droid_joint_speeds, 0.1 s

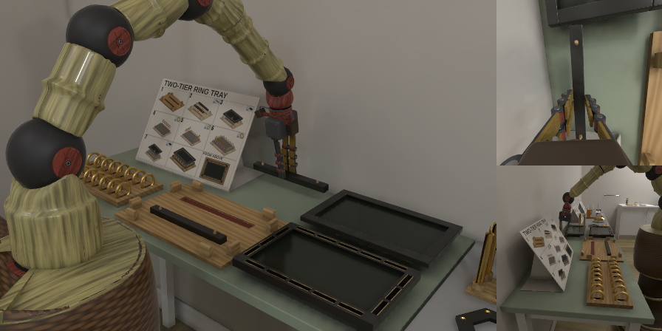R joints -5 35 26 69 -1 39 93, 773 65 64, 19 1 -98, -98 -4 -19, 23. Torso joints 248. Base. Camera -325 -807 635, 68 63 -37, 69 -73 2

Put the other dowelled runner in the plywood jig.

[-0.01, -0.55, 0.28, 0.64, -0.01, -0.37, 0.02, 0.92, 0.000, 0.000, 0.000, 0.00]
